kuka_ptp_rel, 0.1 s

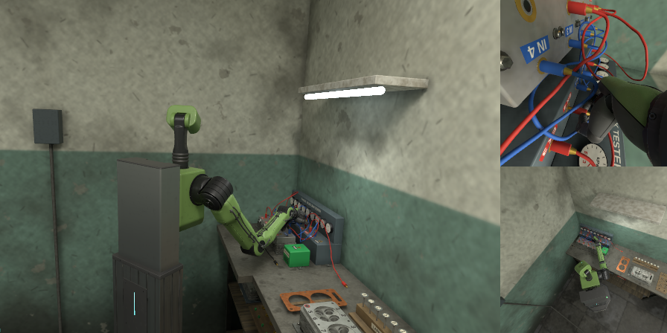R joints 34 7 79 -41 -65, 752 -268 938, 64 -64 -43, 72 69 6, 1, tips 18 35 107, 19 56 108, 6 45 63, -10 43 56. Torso joints 666. Base. Camera -861 -913 1513, 83 53 -16, 55 -84 5

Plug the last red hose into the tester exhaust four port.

PTP_REL {A1 0.44, A2 -0.01, A3 -0.30, A4 -1.11, A5 1.00}
GRIP(0.2)
SET_thumb({thumb_x -0.1, thumb_y 1.0, thumb_z -0.8})
SET_index({index_x -0.2, index_y -1.0, index_z -0.9})
